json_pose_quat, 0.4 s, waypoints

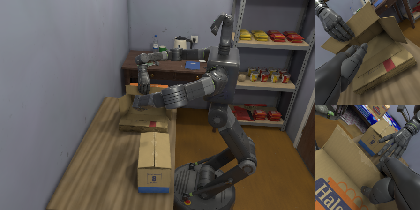R 449 -7 237, 0 0 -100, -43 90 0, 0, tips 16 40 123, 21 53 125, 4 48 125, -12 45 121, -27 49 109. L 394 208 194, 4 -19 -98, -21 96 -19, 28, tips 55 -104 74, 27 -143 97, 5 -150 106, -17 -145 98, -40 -123 85. Base. Camera 17 1464 1042, 20 -84 -51, -97 -25 3
{"right": {"position": [0.449, -0.007, 0.237], "rotation": [0.001, -0.221, 0.975, 0.000], "gripper": 0.000, "thumb": [0.016, 0.040, 0.123], "index": [0.021, 0.053, 0.125], "middle": [0.004, 0.048, 0.125], "ring": [-0.012, 0.045, 0.121], "little": [-0.027, 0.049, 0.109]}, "left": {"position": [0.394, 0.208, 0.194], "rotation": [0.009, -0.104, 0.990, -0.095], "gripper": 0.028, "thumb": [0.055, -0.104, 0.074], "index": [0.027, -0.143, 0.097], "middle": [0.005, -0.150, 0.106], "ring": [-0.017, -0.145, 0.098], "little": [-0.040, -0.123, 0.085]}, "base": [0.000, 0.000, 0.000]}

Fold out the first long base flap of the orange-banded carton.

{"right": {"position": [0.449, -0.010, 0.228], "rotation": [-0.001, -0.221, 0.975, -0.001], "thumb": [0.016, 0.074, 0.104], "index": [0.019, 0.027, 0.111], "middle": [0.006, 0.031, 0.113], "ring": [-0.012, 0.042, 0.119]}, "left": {"position": [0.415, 0.130, 0.143], "rotation": [0.012, -0.093, 0.990, -0.106], "thumb": [0.056, -0.104, 0.074], "middle": [0.005, -0.153, 0.102], "ring": [-0.018, -0.145, 0.098]}}
